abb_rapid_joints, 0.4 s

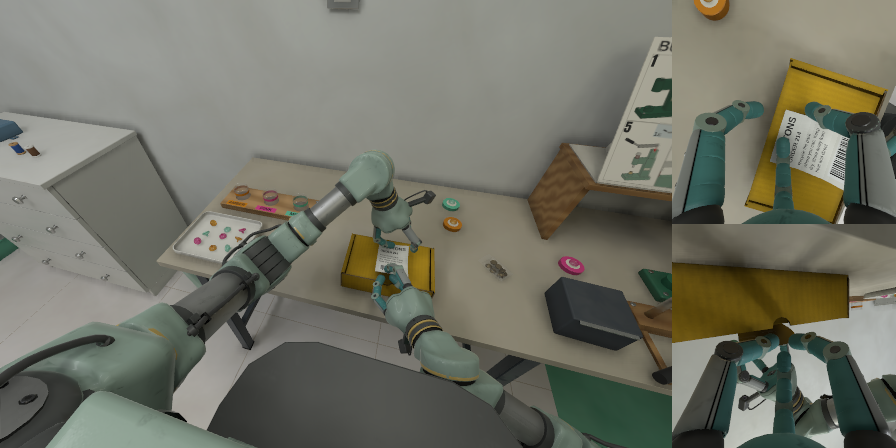R joints 25 28 -65 131 4 -76 20, 460 2 86, 83 45 -33, -21 80 56, 15, tips 0 -15 147, 13 7 146, -13 8 147. L joints 54 7 -40 82 90 -117 137, 580 -19 85, 15 -40 -90, -67 -72 21, 51, tips 0 36 146, 30 -17 147, -26 -16 145. Torso joints 309. Base. Head 16 45. Camera 100 21 597, 68 20 -71, 28 -96 0
T_ROB_R: MoveAbsJ [25.3,27.7,-65.4,130.7,4.2,-75.7,20.3], vmax, fine, tool0;
T_ROB_R: g_MoveTo 14.6;
T_ROB_R: Set_thumb [0.0,-15.5,146.8];
T_ROB_R: Set_index [13.2,7.4,146.5];
T_ROB_R: Set_middle [-13.3,7.6,146.7];
T_ROB_L: MoveAbsJ [53.7,6.9,-40.1,81.9,90.5,-117.2,136.6], vmax, fine, tool0;
T_ROB_L: g_MoveTo 51.5;
T_ROB_L: Set_thumb [0.0,35.5,146.4];
T_ROB_L: Set_index [30.5,-17.2,146.9];
T_ROB_L: Set_middle [-26.0,-16.4,145.5];
Set_torso [309.3];
Set_base [0.0,0.0,0.0];
Set_head [16.0,45.0];

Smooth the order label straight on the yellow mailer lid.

T_ROB_R: MoveAbsJ [23.3,27.8,-65.8,132.6,3.0,-77.1,20.3], vmax, fine, tool0;
T_ROB_R: g_MoveTo 14.9;
T_ROB_R: Set_thumb [0.0,-16.2,146.3];
T_ROB_R: Set_index [13.7,8.0,147.1];
T_ROB_R: Set_middle [-14.0,8.2,147.2];
T_ROB_L: MoveAbsJ [52.7,7.1,-39.8,81.1,89.6,-116.3,135.2], vmax, fine, tool0;
T_ROB_L: g_MoveTo 78.3;
T_ROB_L: Set_thumb [0.0,35.3,146.5];
T_ROB_L: Set_index [30.6,-17.2,146.8];
T_ROB_L: Set_middle [-61.7,-35.1,146.3];
Set_head [16.1,45.0];
